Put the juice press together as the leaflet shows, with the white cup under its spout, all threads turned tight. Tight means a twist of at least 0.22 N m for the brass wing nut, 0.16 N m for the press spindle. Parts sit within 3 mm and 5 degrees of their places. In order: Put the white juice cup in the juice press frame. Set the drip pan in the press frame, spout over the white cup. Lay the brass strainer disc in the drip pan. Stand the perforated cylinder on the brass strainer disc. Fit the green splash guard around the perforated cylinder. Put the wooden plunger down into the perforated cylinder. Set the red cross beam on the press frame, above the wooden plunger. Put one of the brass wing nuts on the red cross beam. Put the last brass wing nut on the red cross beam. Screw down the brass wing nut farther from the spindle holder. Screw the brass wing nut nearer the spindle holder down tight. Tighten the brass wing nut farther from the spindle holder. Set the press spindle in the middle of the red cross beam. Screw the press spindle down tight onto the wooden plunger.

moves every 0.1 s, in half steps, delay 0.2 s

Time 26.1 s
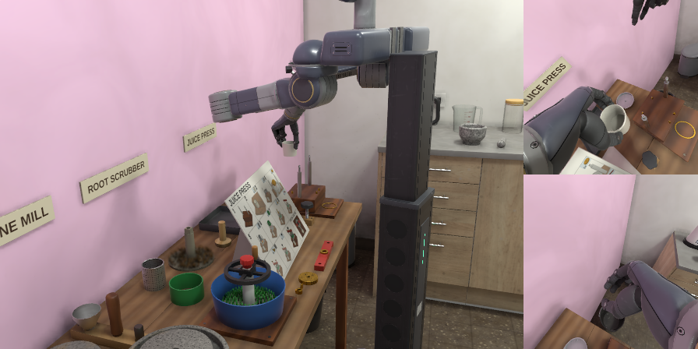C518 R526590745447584512523500597018t515531624i524563626m506563625r490540566l478539560e624534715 L527609676514598510560500420049t516484624i524420625m506421625r490457556l478458551e474559603

L583536509502536499500e528512530
L579544511502536499500
L577550515500536500500
L568562519500536500500
L558574525502536499500e535526522
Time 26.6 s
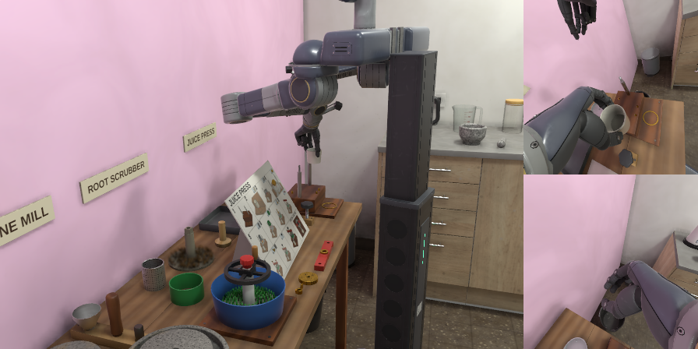C518 R526590744447584512523500597018t515531624i524563626m506563625r490540566l478539560e623534715 L549619680516599505528500404049t516484624i524420625m506421625r490457556l478458551e482563611

L542586529502532499500e535528517
L526594534500528500500e536530515
L512598534500524500500e537530514
L503596535501520497500e540528514
L500590532501518497500e543524515
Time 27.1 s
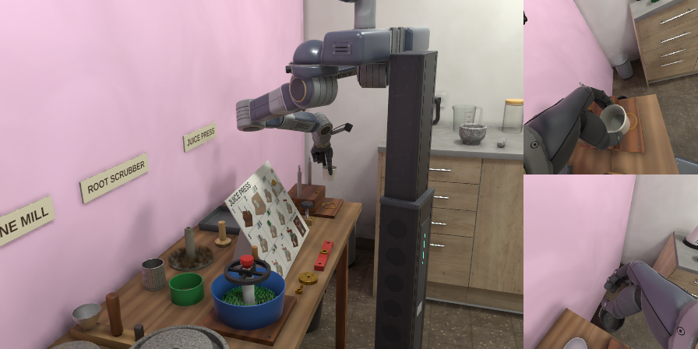C518 R526590745447584512523500597018t515531624i524563626m506563625r490540566l478539560e623534716 L562642688517599499498499400049t516484624i524420625m506421625r490457556l478458551e493570617

L499580528502516499500e546520518
L500560521503512501500e541514516
L499540514503508501500
L499518507
hold
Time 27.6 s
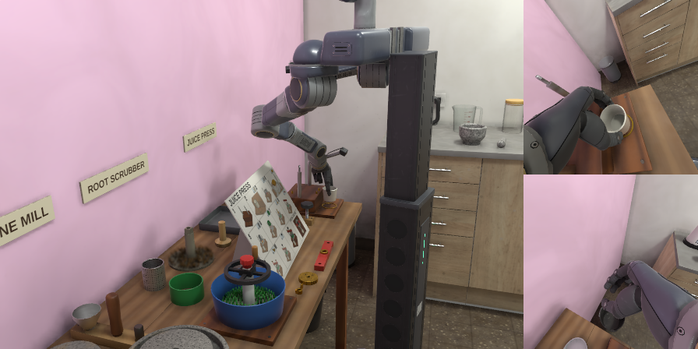C518 R526590745447584512523500597018t515531624i524563626m506563625r490540566l478539560e623534716 L562663696517598496483499402049t516484624i524420625m506421625r490457556l478458551e504575621

L499498498
hold
hold
hold
L500502496
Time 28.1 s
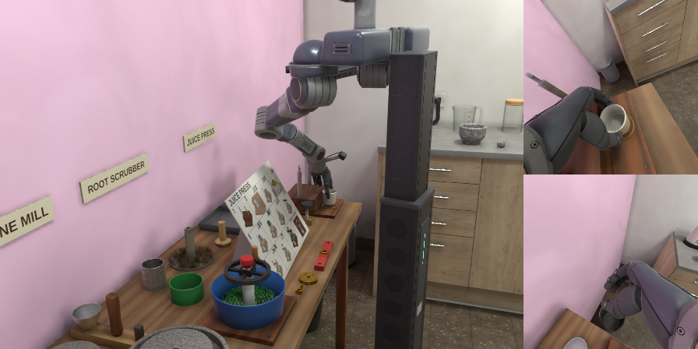C518 R526590744447584512522500597018t515531624i524563626m506563625r490540566l478539560e623534716 L562665697517599497482500402049t516484624i524420625m506421625r490457556l478458551e504575621

L499506494499500498500
L499508494
L499508494501500497500
L502508495t500486498
L501506497
L501506497
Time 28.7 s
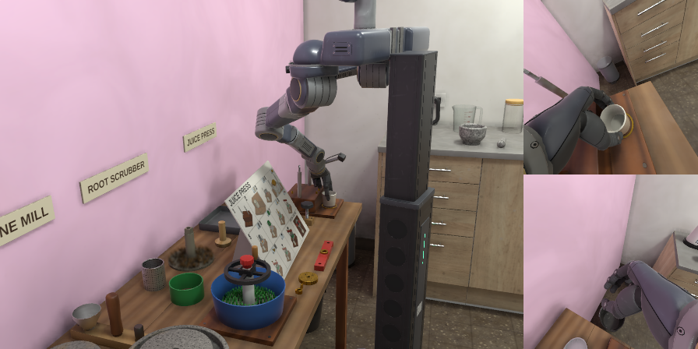C518 R526590744447584512523500597018t515531624i524563626m506563625r490540566l478539560e623534716 L562667696518598496482500402049t516484624i524420625m506421625r490457556l478458551e505577620

L500506496
hold
hold
Lt501489499i500506500m500504500
Lt500496500i500502500m500501500
Lt500501500i500499500m500499500
